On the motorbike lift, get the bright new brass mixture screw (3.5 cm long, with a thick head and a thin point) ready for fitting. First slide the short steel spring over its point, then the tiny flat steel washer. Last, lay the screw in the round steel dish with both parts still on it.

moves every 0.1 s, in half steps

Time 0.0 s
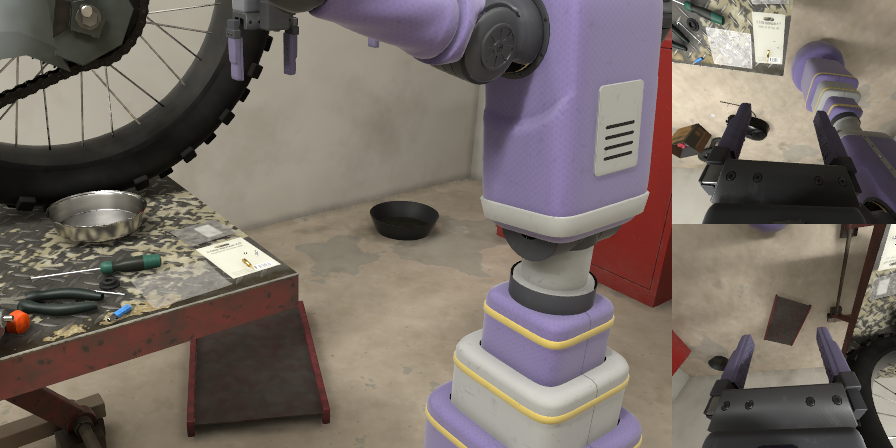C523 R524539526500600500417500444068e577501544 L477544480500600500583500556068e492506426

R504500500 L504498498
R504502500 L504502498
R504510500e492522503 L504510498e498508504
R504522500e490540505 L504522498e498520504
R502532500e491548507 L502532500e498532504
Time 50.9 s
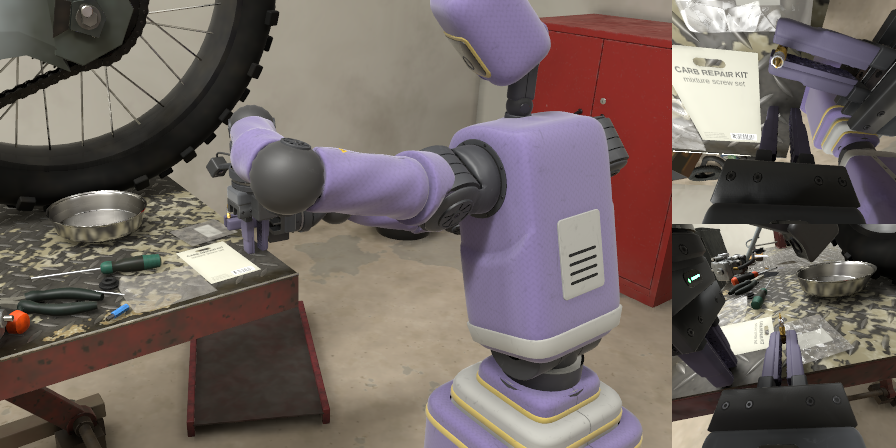C523 R460604495410500456456500590005e557610527 L473610483501600500583499556012e489561429

L500502498
L502500498500500502500
L502496498
hold
R508496499
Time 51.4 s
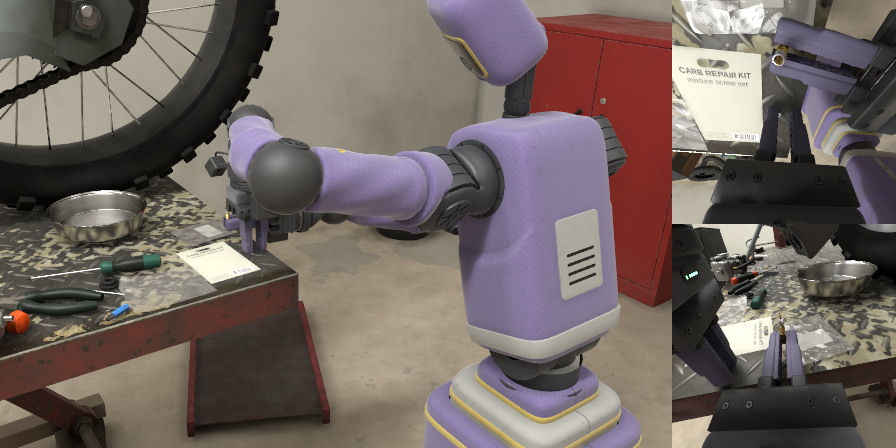C523 R459604495410500455455500590005e557610527 L472609483500600501583500556013e489561428

L504496500
hold
hold
L501500492500500500497
L499500486498502500500
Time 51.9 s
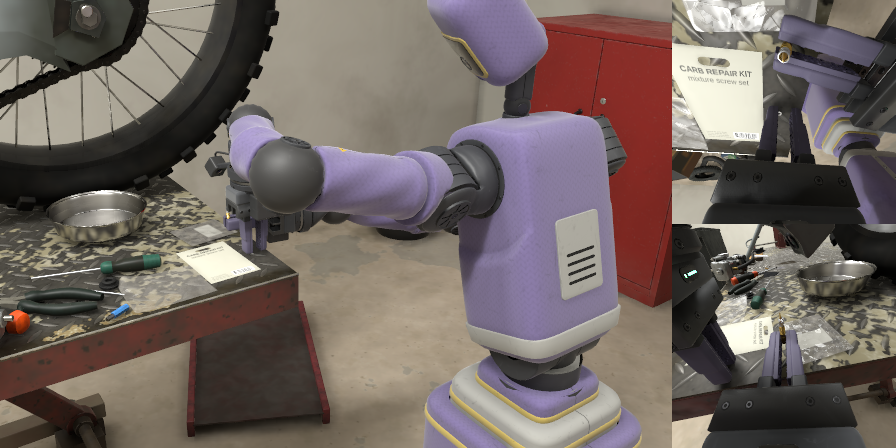C523 R460604495410500456456500590005e557610527 L472609482500600500583500556013e489560428

L499500490
L502504496500500500500
L502508498
L504508500
hold
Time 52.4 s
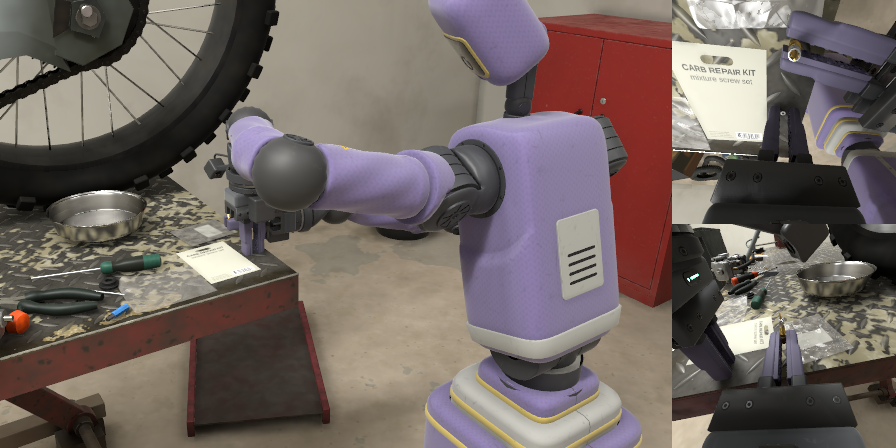C523 R460604495410500456456500590005e557610527 L472610481500600500583500556009e490560428

R504498498
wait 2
L504508498500500500503
L504508498500500500503
L504508498500500500503
L504508500500500500496
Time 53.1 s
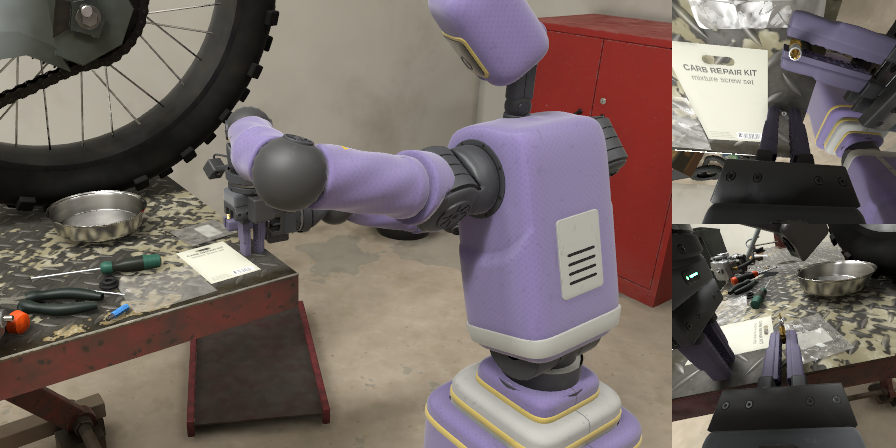C523 R460604495410500456456500590005e557610527 L471610481500600500583500556011e490560428

hold
hold
L500508500500500500497
L500508498500500500500
hold
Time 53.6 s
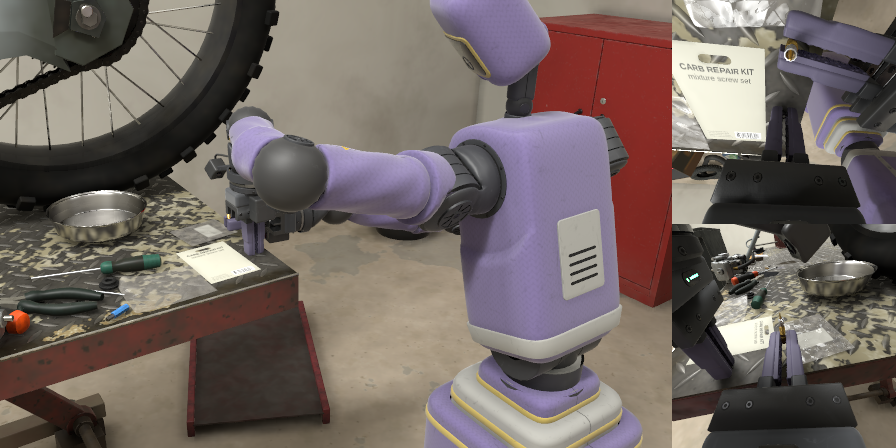C523 R460604495410500456456500590005e557610527 L472610481500600500583500556004e490560428

L500508498500500500507
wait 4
L500506498
L500504498
L500500498
L500496498
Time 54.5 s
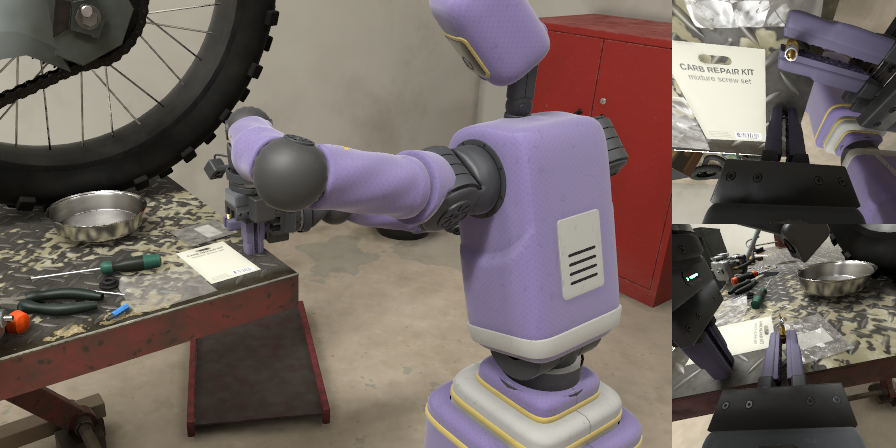C523 R460604495410500456456500590005e557610527 L472610481501600500583500556004e490560428

L502492500
L506490500
hold
hold
hold
L502498498500500500492
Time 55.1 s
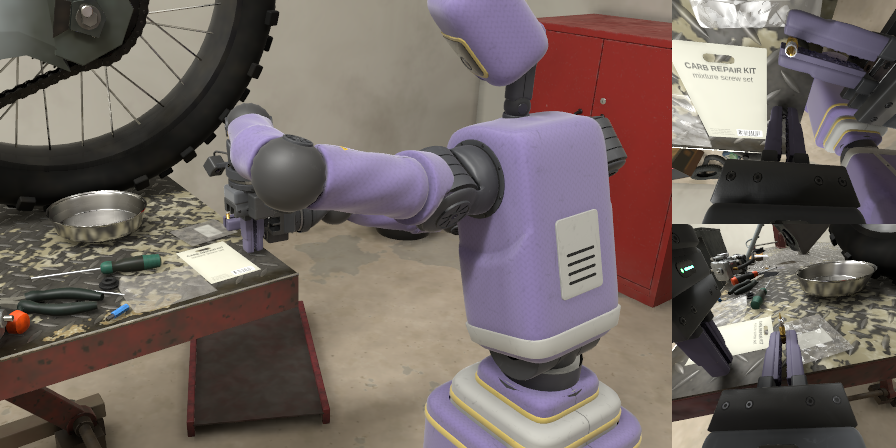C523 R460604495410500456456500590005e557610527 L472609481500600500583500556004e490560428

R506496498
hold
hold
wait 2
L502492500500512500500
L502484502502524498500
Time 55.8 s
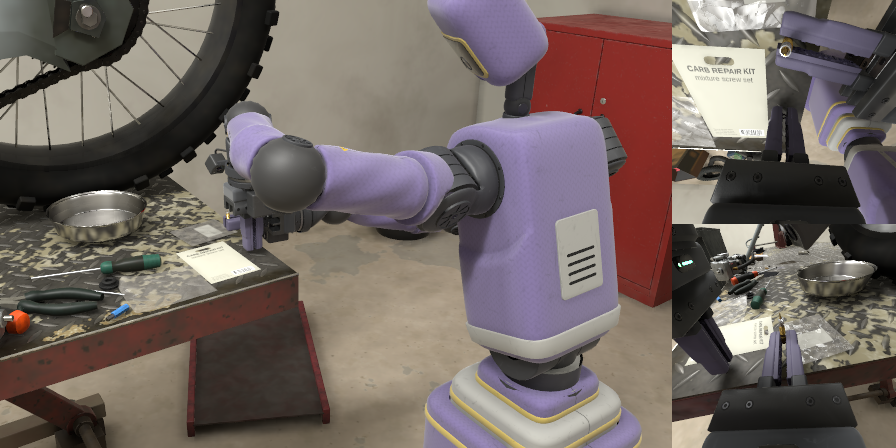C523 R460604495410500456456500590005e557610527 L472608481501600500586499550004e490560428

L502480502502530496500
L500478502500534496500
L500476502502538496500
L502476500502538496500
L502476502502538496500e485520515
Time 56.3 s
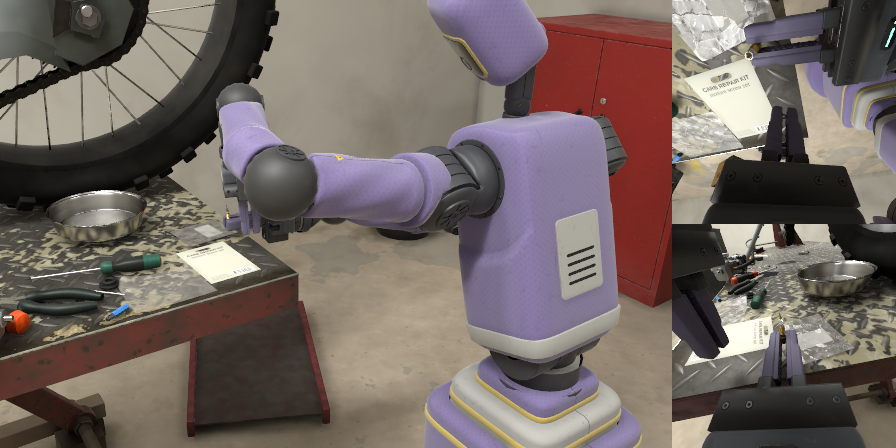C523 R460604495410500456456500590005e557610527 L471602482505600500597495522004e488563429

L498478502502536496500e489502517
L498480504500536496500e497478514
L498478506502538496500e497472518
L497480508502538496500
L495482508502538496500
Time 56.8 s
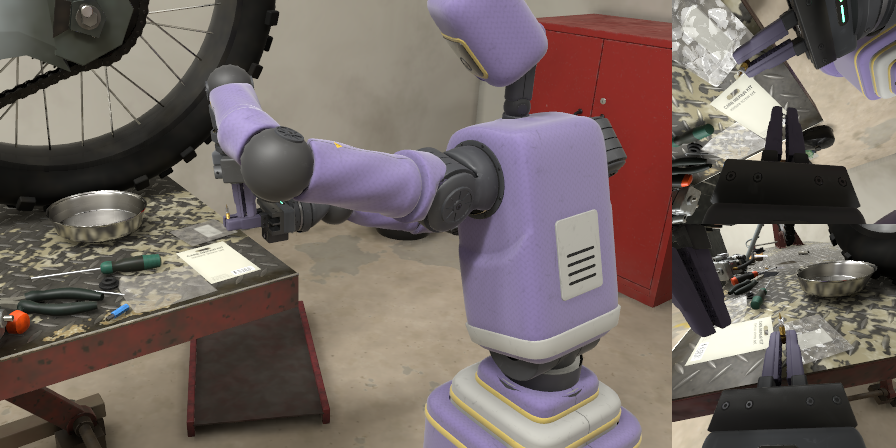C523 R460604495410500456456500590005e557610527 L469596485510599498598490482004e486559434

L493486513502538496500
L491490515502536496500
L491492515502536496500
L489496515502538496500
L489498515502538496500
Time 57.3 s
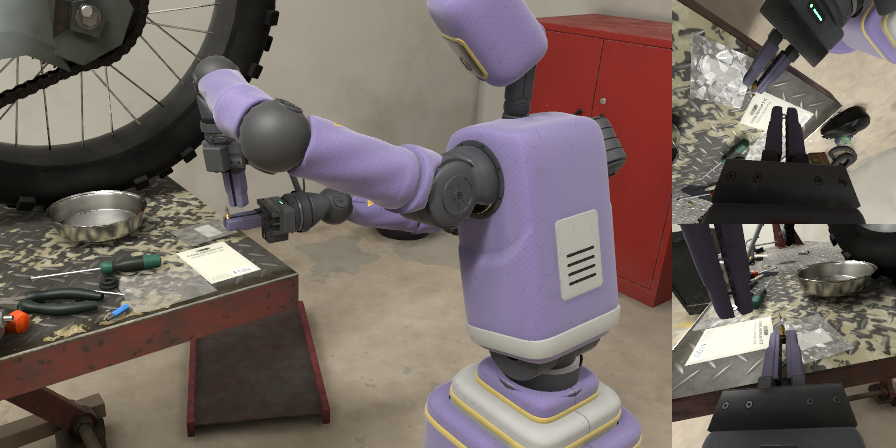C523 R460604495410500456456500590005e557610527 L466594489514599495585485449004e485553440

L489498517502538496500
L489498517502538496500
L489500515502536496500
L491502515502534496500
L493502513502532498500
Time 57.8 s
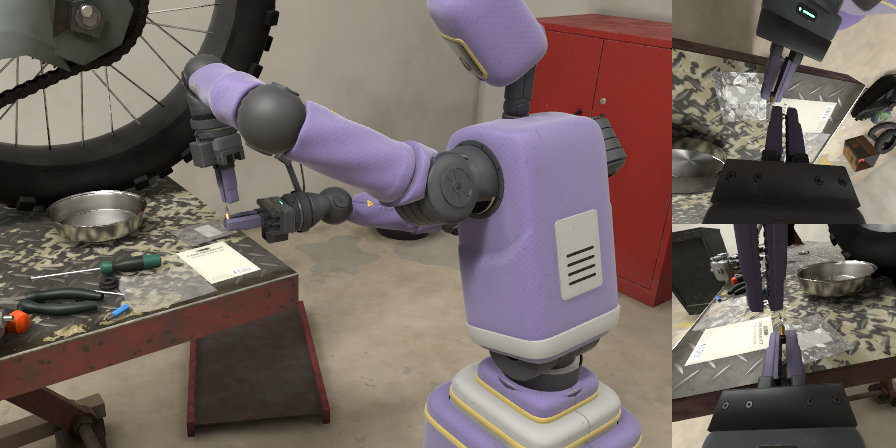C523 R460604495410500456456500590005e557610527 L462594494516598491561483423004e484550449

L495500510502526498500
L497500508502520498500
hold
hold
hold
L504498498500500500500
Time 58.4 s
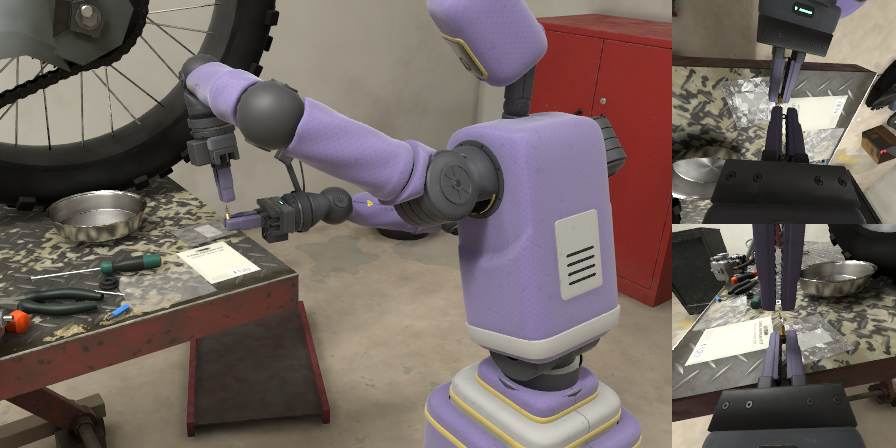C523 R460604495410500456456500590005e557610527 L461595495516598490551483416004e483549452

hold
L504500498503500492500
L504504498509500481500
L504504500510500477500
L504504500510500479500
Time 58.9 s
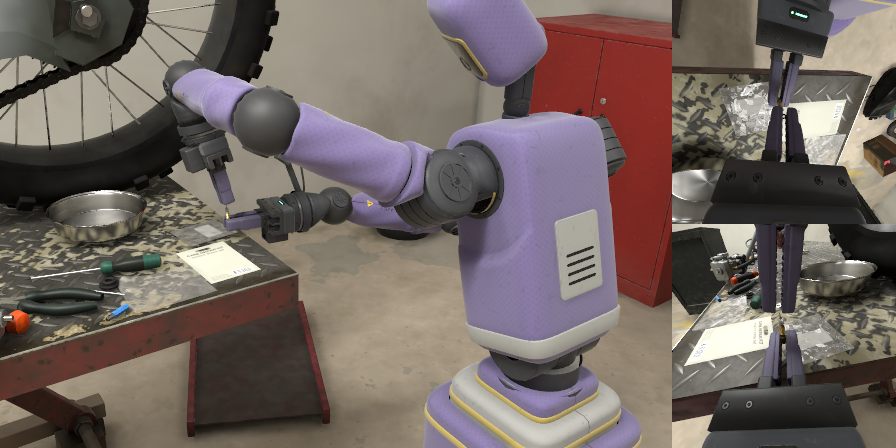C523 R460604495410500456456500590005e557610527 L461596496530595496549481415004e482551452

L506504498507500487500
L504504498502500496500
L504502500
L504502500
hold
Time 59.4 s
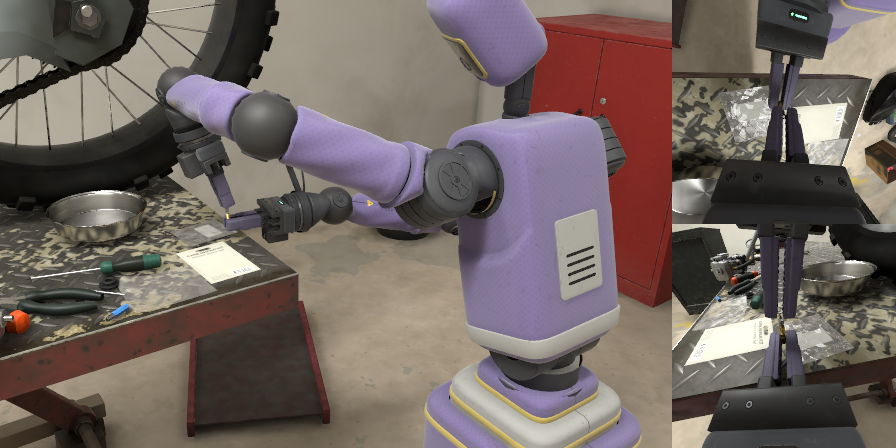C523 R460604495410500456456500590005e557610527 L461597496533594497548481414004e482553453

L504500498
L504502498
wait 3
L506500498
hold
hold
L506502500
hold
hold
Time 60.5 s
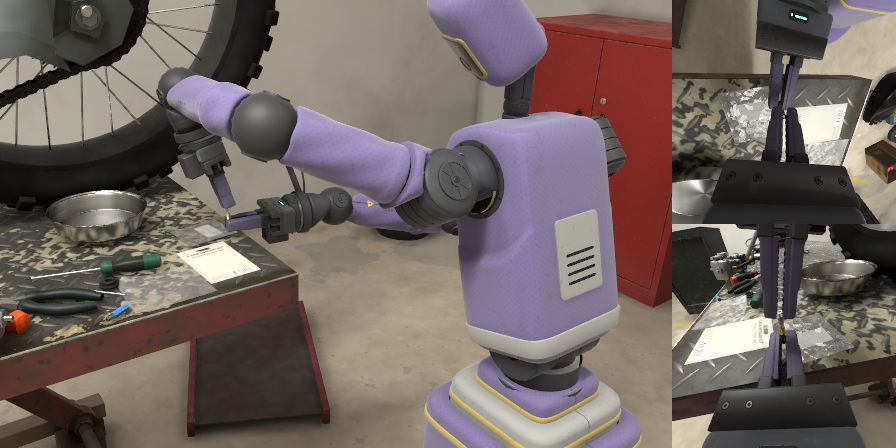C523 R460604495410500456456500590005e557610527 L461597496533594497548481414004e482553453

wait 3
L506500498
L506496498
L504494498
L504494500
hold
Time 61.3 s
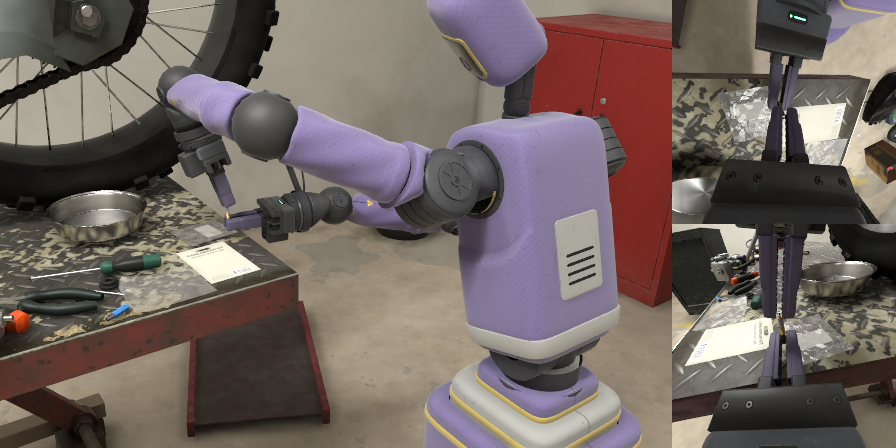C523 R460604495410500456456500590005e557610527 L461596496533594497548481414004e482553453

hold
L504496498
hold
hold
L504500498
L504502498
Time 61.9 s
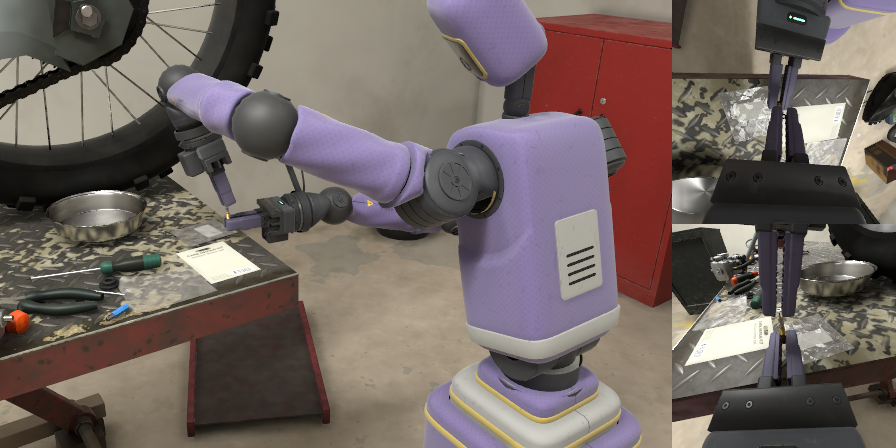C523 R460604495410500456456500590005e557610527 L461596496533594497548481414004e482553452

L504502498
L504502498
hold
hold
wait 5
L506500500
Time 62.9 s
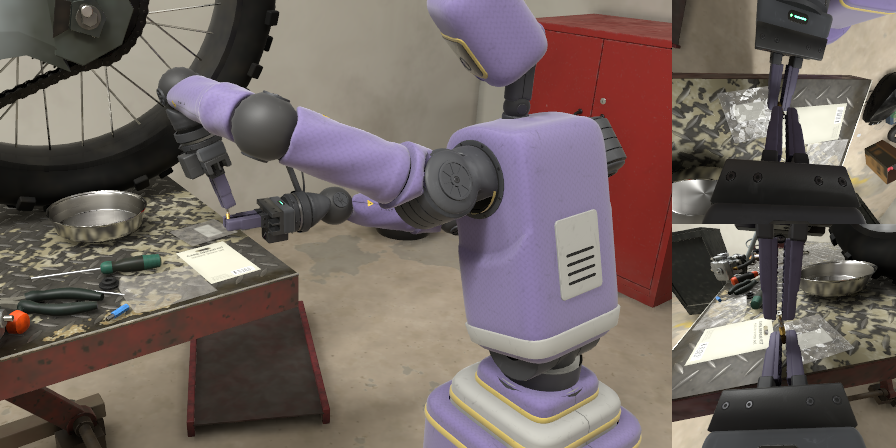C523 R460604495410500455455500590005e557610527 L461597496533594497548481414004e482553452

hold
L504498500
L502498500
hold
L502500498
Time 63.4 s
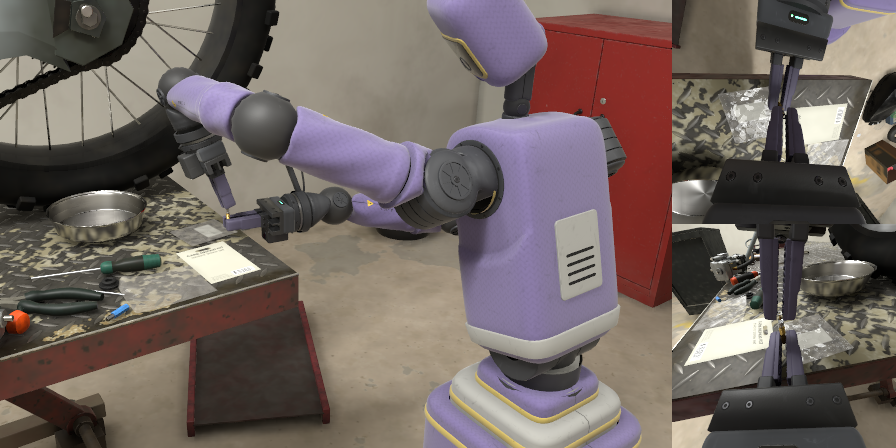C523 R460604495410500456456500590005e557610527 L461597496533594497548481414004e482553453

hold
L504500496500500500500
hold
L506498498
hold
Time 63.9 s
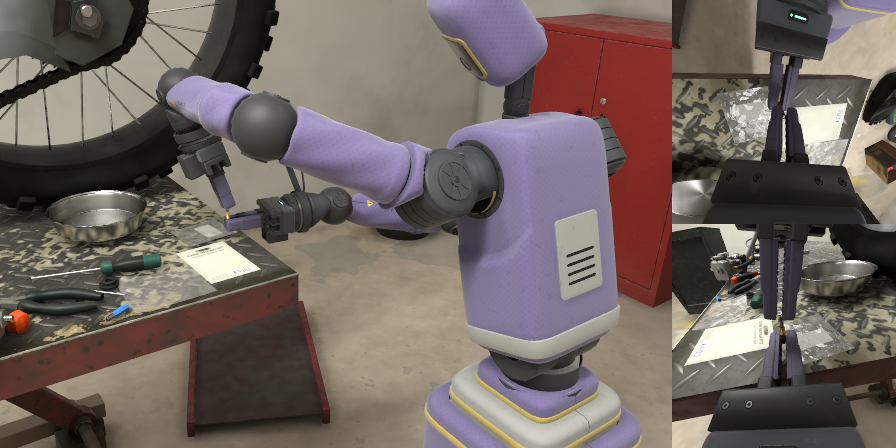C523 R460604495410500455455500590005e557610527 L461597495533594497548481414004e482553452

L506500500
hold
hold
L504500498
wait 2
L504500500
L504502500
hold
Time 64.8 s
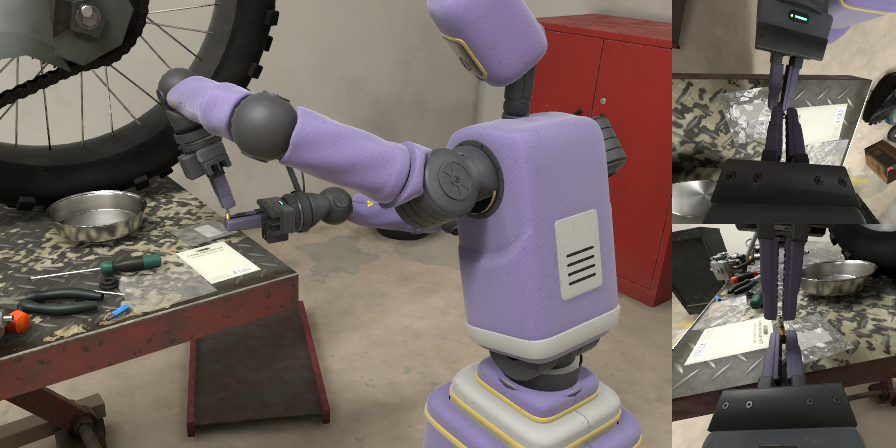C523 R460604495410500456456500590005e557610527 L461597496533594497548481414004e481553453

L504502498
L504502498
hold
hold
L504498498
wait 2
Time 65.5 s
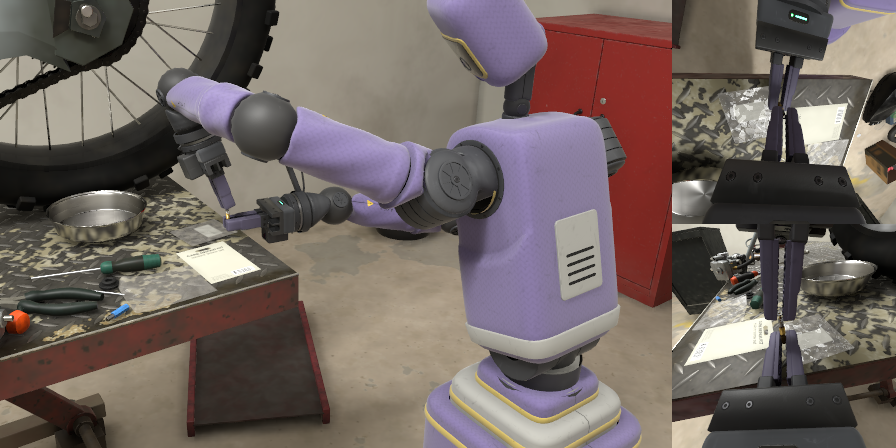C523 R460604495410500455455500590005e557610527 L461597496533594497548481414004e481553453

hold
L504498498
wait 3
L504498500500500500510
hold
hold
L504500498
hold
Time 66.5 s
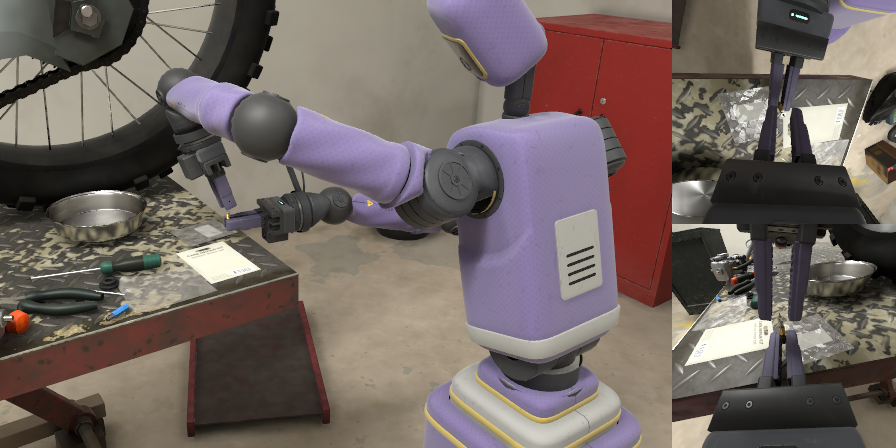C523 R460604495410500456456500590005e557610527 L461597496534594497548481414014e481553453

hold
hold
hold
hold
L506496498
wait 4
L502494498
L500486498
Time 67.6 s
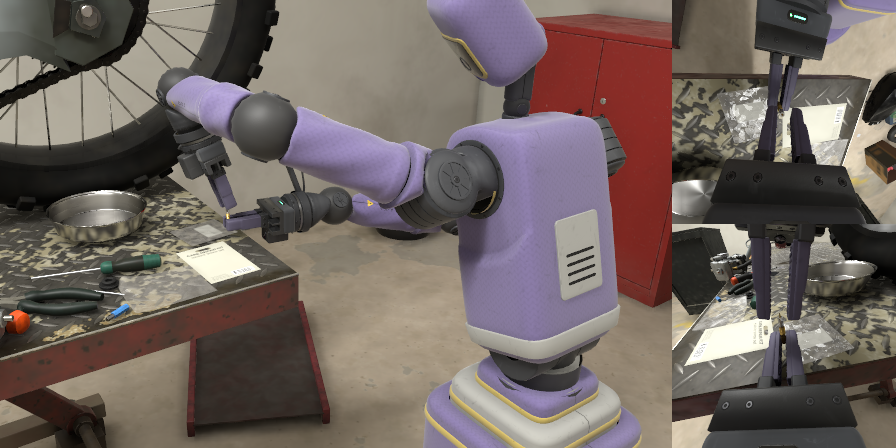C523 R460604495410500456456500590005e557610527 L461597495534594497548481414014e482553452

R508496497502500500500 L500480500500498500500
R508494497508500503500 L502484500492486505500
R506494498515500507500 L504490498487474509500
R508494497521500510500 L506494496485468511500
R508494497527500514500 L506496496483466511500
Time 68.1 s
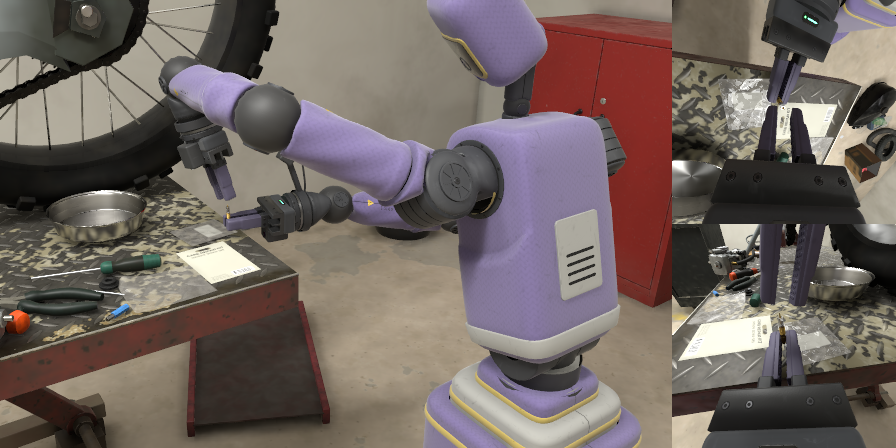C523 R460604495410500455456489589005e557609528 L461594495529596495562477425014e483550453

R508492497531500516500 L506496496483466509500
R508492497531500516500 L508496495483468509500
R508492497529500516500 L508496495485468511500
R508492497529500516500 L508498495485466511500
R508492495529500514500 L506500496483468509500
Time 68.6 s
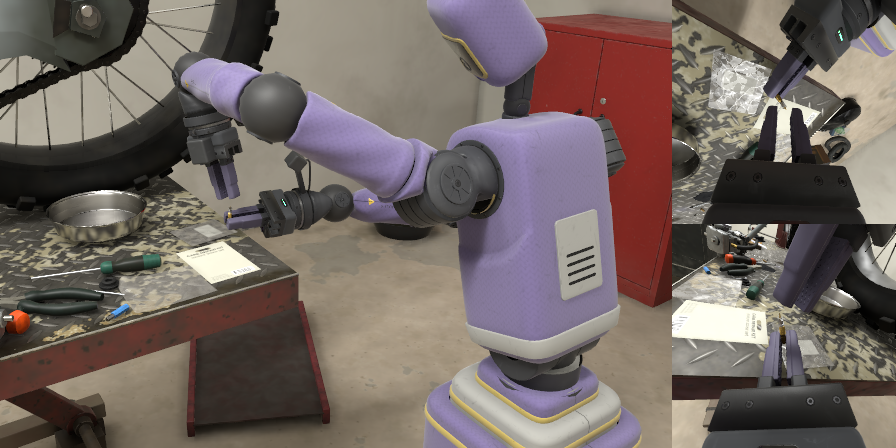C523 R460603495410500455460457581005e557607531 L462593494522597488585475453014e484547454

R508492495529500514500 L506502496483468509500
R510492497531500516500 L506502498485468511500
R510494497531500516500 L506502496485468511500
R508494497529500514500 L506502496483466509500
R508492497529500514500 L506504496483466509500
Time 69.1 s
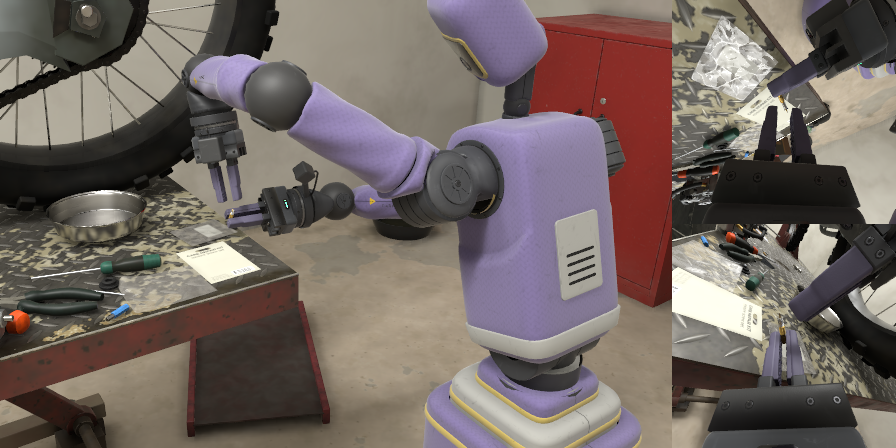C523 R460602495410500456468431565005e557605533 L462594494518596478597478486014e486544457

R508492495529500516500 L506504496485468511500
R508492495529500516500 L506502496485468511500
R508494495527500514500 L506502496485468509500
R510494495525500512500 L506502498485466509500
R508494497519500509500 L506502496483466511500
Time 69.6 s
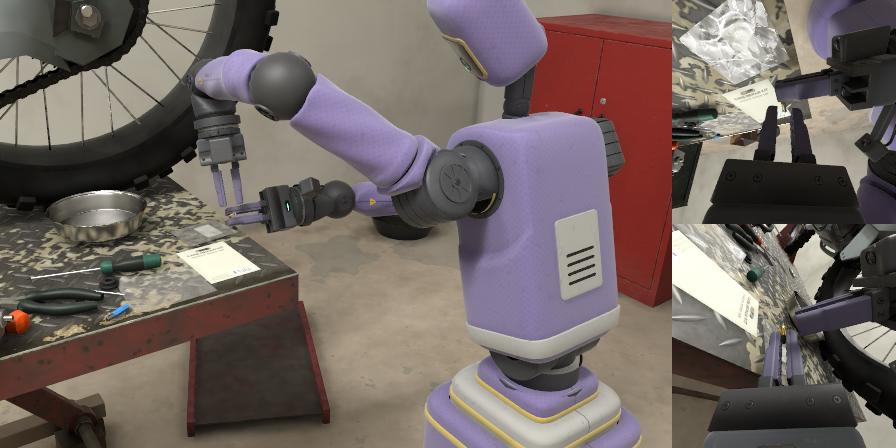C523 R461601495410500456479412543005e557604534 L463596493517594469597489520014e487542461

R508496497512500505500 L506502496483468511500
R508496497508500503500 L506502498485470509500e496508522
L504502496489474507500
L506508494494486504500
L507512493498496502500
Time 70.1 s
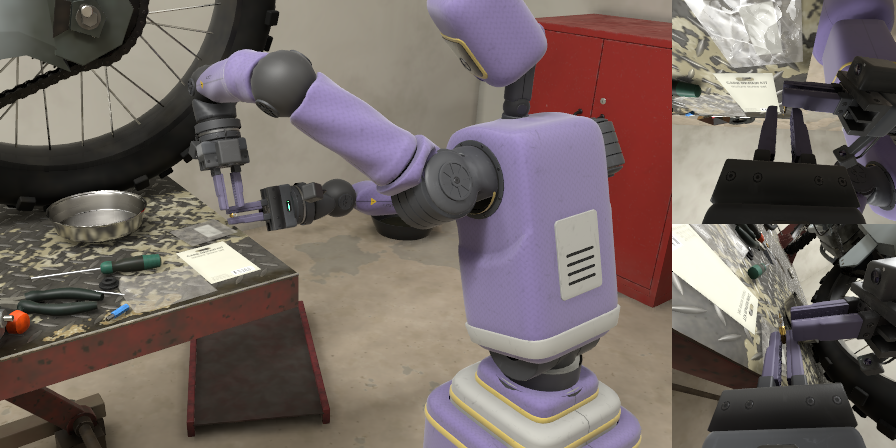C523 R461601495410500455481409537005e557604534 L463597492519591462590500544014e487542464

L507512493
R506498496 L506510494
L506508494
L504504496
L504502498
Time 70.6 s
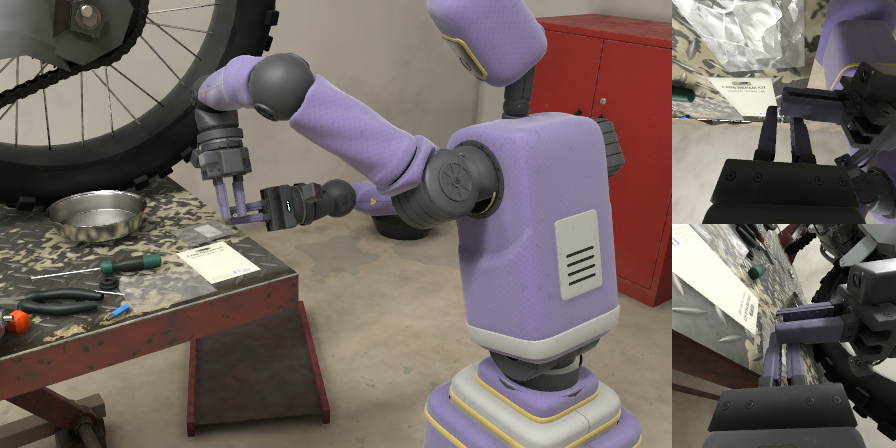C523 R461601495410500455481409537005e557604534 L464600491519591462590500544014e486543463

L504500498
L504498498
hold
hold
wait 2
R508496497
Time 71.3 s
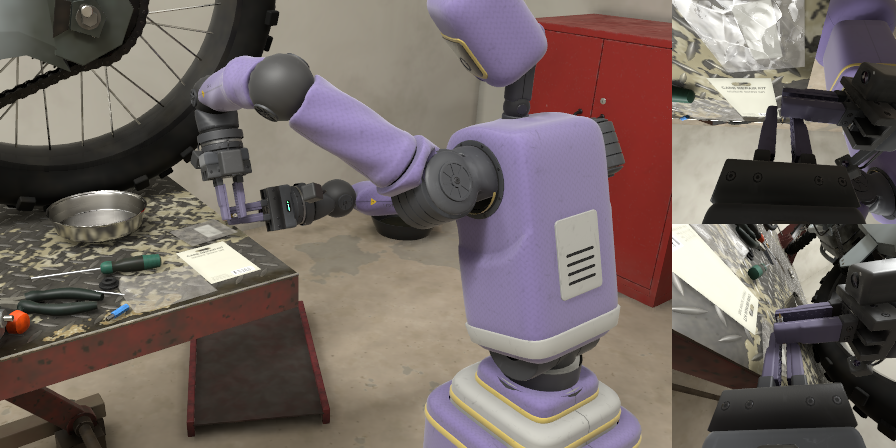C523 R461601495410500455481409537005e557604534 L464600491519591462590500544014e486543463

hold
hold
hold
L504494500
L504490502
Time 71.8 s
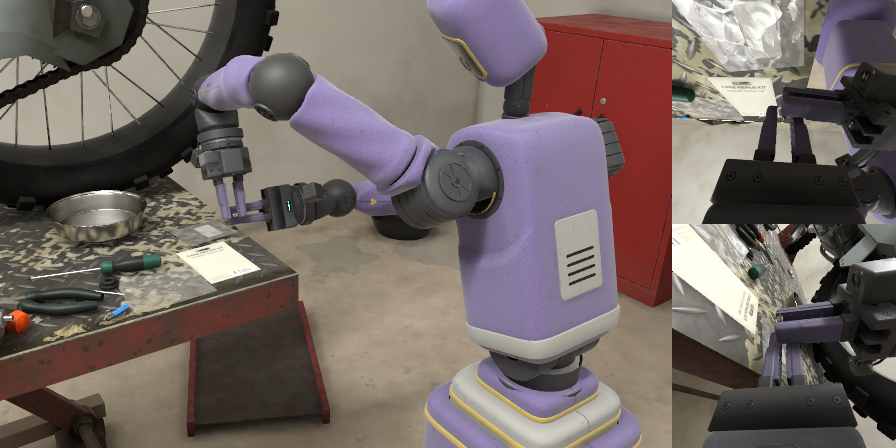C523 R461601495410500455481409537005e557604534 L464600491519591462590500544014e486543463

hold
hold
L504498500500500500495
hold
hold
L504500498500500500497
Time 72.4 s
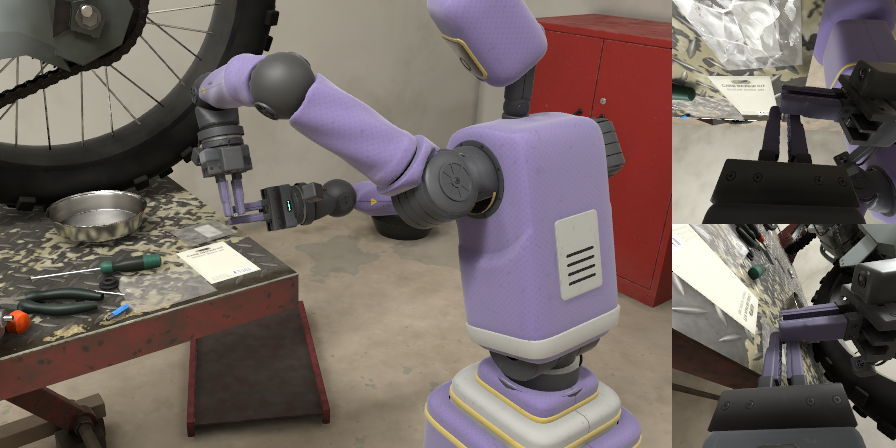C523 R461601495410500455481409537005e557604534 L464599491519591462590500544007e486543463

L504500498500500500497
hold
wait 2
R506498496500500500510
hold
hold
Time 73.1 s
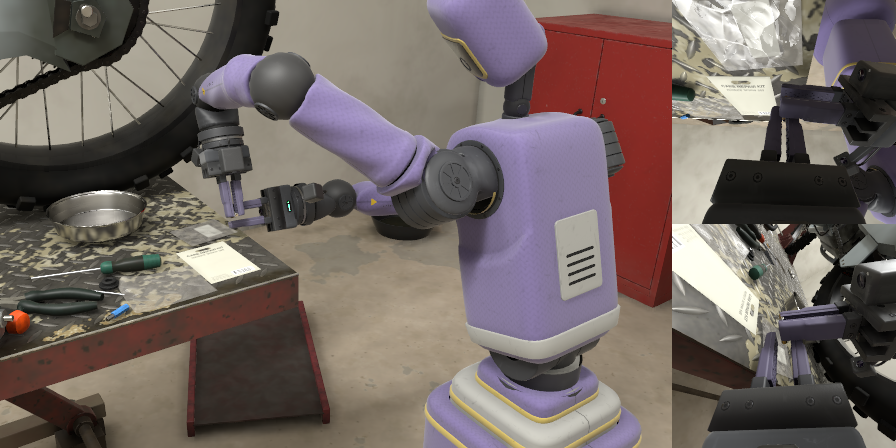C523 R461601495411500455481409537015e557604534 L464600491519591462590500544005e486543463

hold
R508496497
hold
hold
hold
R516496503 L500498498
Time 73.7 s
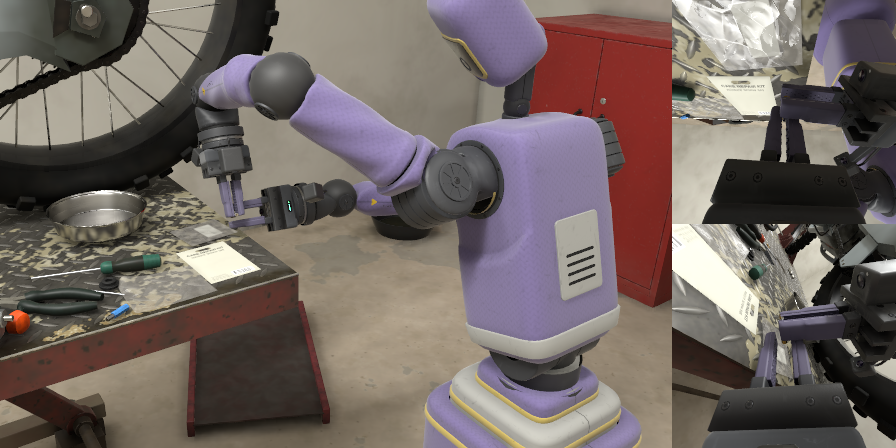C523 R461601495411501455481409537015e557605534 L464599491519591462590500544005e486543463

R531496512 L498496496
R546496518 L487488493
R556496522 L477480490500502502500
R562490525 L465474493502512506500
R562482525 L456472502505524510500
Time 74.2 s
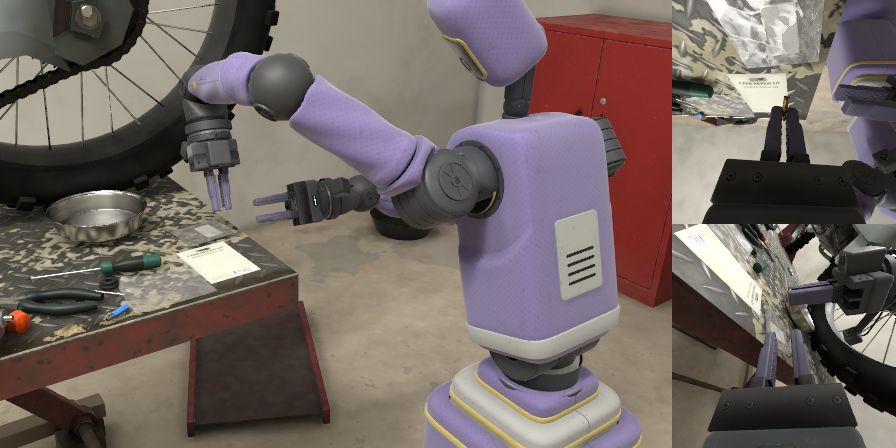C523 R473600501410501456481409537015e567613539 L458596490516591463591501541005e486543464

R552482520 L452474508507530511500
R539484513 L451478512509532513500
R523490506 L449484510509532513500
R508496499 L446490508509534513500
L446496506509534513500
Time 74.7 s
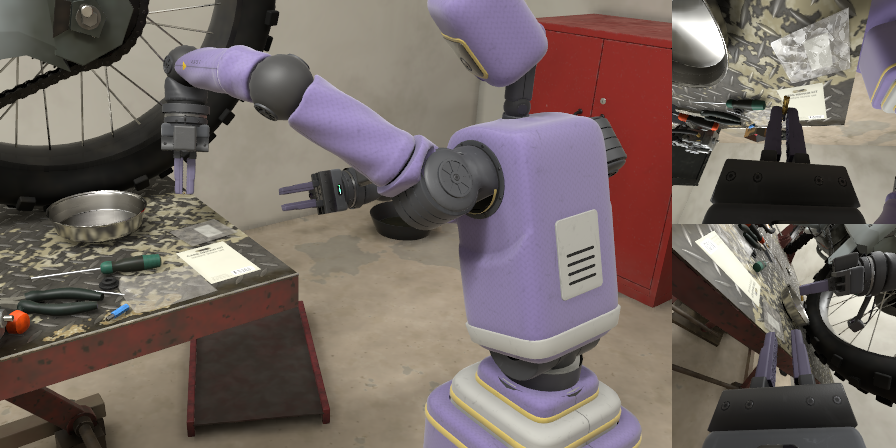C523 R481597504410501456481409537015e574615543 L443591493496595468599508513005e485544467

L446498506509532513500
L444498506509532513500
L444498506509534513500
L448504506509534513500
L450512506507532513500
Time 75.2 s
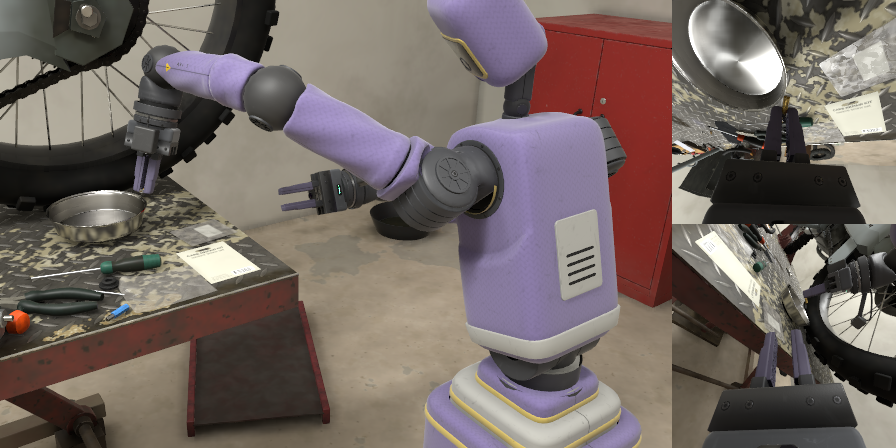C523 R481597504410501455481409537015e573615543 L428592495478595480597519483005e483548469

L460524505507526511500
L470536504507520509500
L482542501
L492538501502504502500
L500526500506502500500
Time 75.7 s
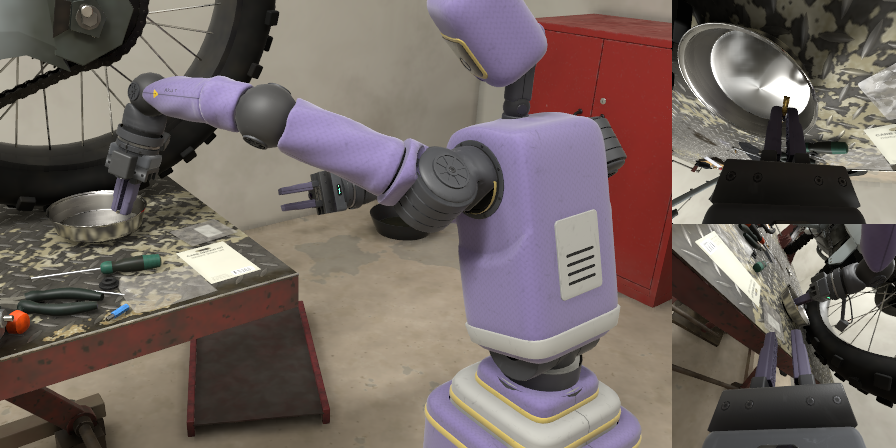C523 R481597504410501455481409537015e574615543 L419601496470594488592526470005e480554469

L504512500514504497500
L506506498516504497500
L506506498516504497500
L506506500514504495500
L506504500512504495500
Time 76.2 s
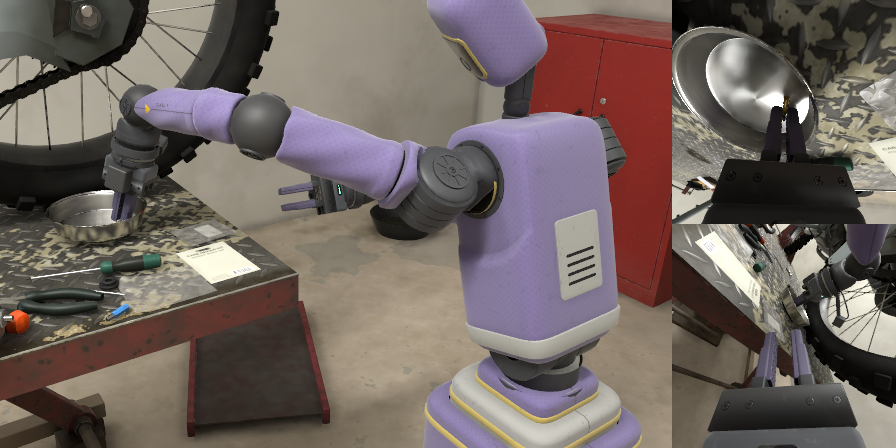C523 R481597504411501455481409537015e574615543 L419604496473596501592526470005e479556464

L506504498510504497500
L506502498508502497500
hold
L508500497502500500500
hold
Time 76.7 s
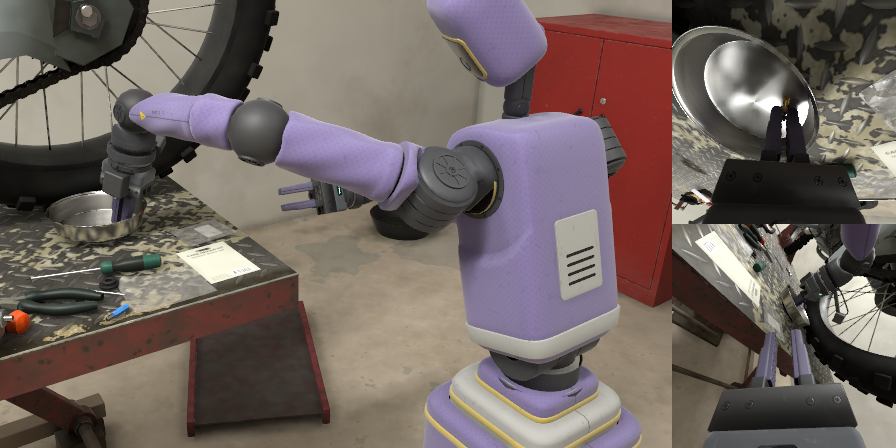C523 R481597504410501455481409537015e574615543 L419605496475597508592526470005e479557461

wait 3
R502498500
hold
hold
R502498498
hold
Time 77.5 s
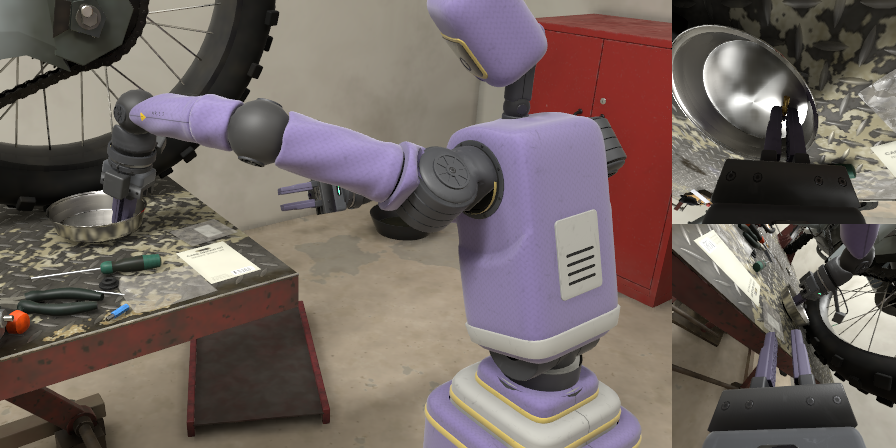C523 R480597505410501455481409537015e573615543 L419605496475597508592526470005e479557461

hold
hold
L506500500
hold
L506500498
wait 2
L504500498500500500510
L504500498500500500507
